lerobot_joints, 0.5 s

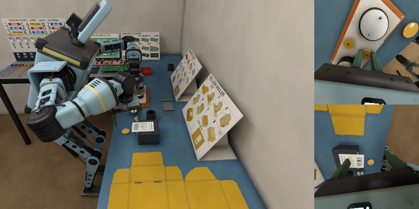R joints 118 79 -78 121 -83 102 -63, 398 -394 168, -1 -1 -100, -96 -27 1, 102. L joints 120 32 -101 118 -91 80 -164, 413 102 58, -1 0 -100, -94 -34 1, 24. Torso joints 403. Base. Camera 485 -1066 700, 6 83 -55, 100 -7 1
{"right_j1.pos": 118.0, "right_j2.pos": 78.8, "right_j3.pos": -78.0, "right_j4.pos": 120.5, "right_j5.pos": -83.1, "right_j6.pos": 101.8, "right_j7.pos": -63.0, "right_grip.pos": 92, "left_j1.pos": 120.5, "left_j2.pos": 31.8, "left_j3.pos": -101.0, "left_j4.pos": 117.7, "left_j5.pos": -91.3, "left_j6.pos": 80.4, "left_j7.pos": -164.2, "left_grip.pos": 22, "t1.pos": 403.2, "forward.pos": 0.0, "left.pos": 0.0, "turn_left.pos": 0.0}

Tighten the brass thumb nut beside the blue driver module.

{"right_j1.pos": 118.0, "right_j2.pos": 78.8, "right_j3.pos": -78.0, "right_j4.pos": 120.5, "right_j5.pos": -83.1, "right_j6.pos": 101.8, "right_j7.pos": -63.0, "right_grip.pos": 92, "left_j1.pos": 120.5, "left_j2.pos": 31.8, "left_j3.pos": -101.0, "left_j4.pos": 117.7, "left_j5.pos": -91.3, "left_j6.pos": 80.4, "left_j7.pos": -164.2, "left_grip.pos": 35, "t1.pos": 403.2, "forward.pos": 0.0, "left.pos": 0.1, "turn_left.pos": 0.0}
